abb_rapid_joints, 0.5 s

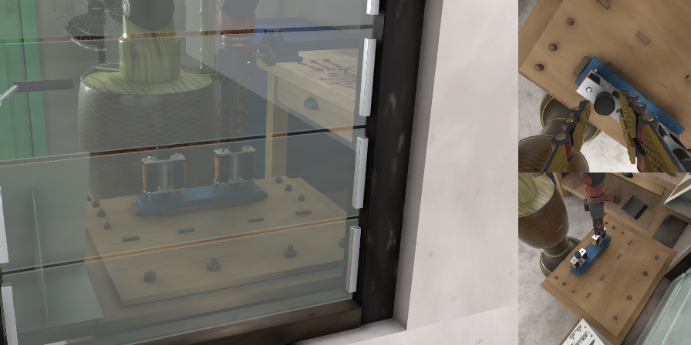R joints -5 -3 43 103 0 37 148, 483 41 172, 0 0 -100, 60 -80 0, 38. Torso joints 254. Base. Camera 1772 -566 596, -83 43 -34, 45 89 2
MoveAbsJ [-5.2,-2.8,42.5,102.6,-0.3,37.3,148.2], vmax, fine, tool0;
g_MoveTo 38.0;
Set_torso [254.1];
Set_base [0.0,0.0,0.0];

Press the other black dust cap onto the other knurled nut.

MoveAbsJ [-5.2,-7.3,37.2,102.8,-0.2,47.2,148.2], vmax, fine, tool0;
Set_base [0.0,-0.2,0.0];
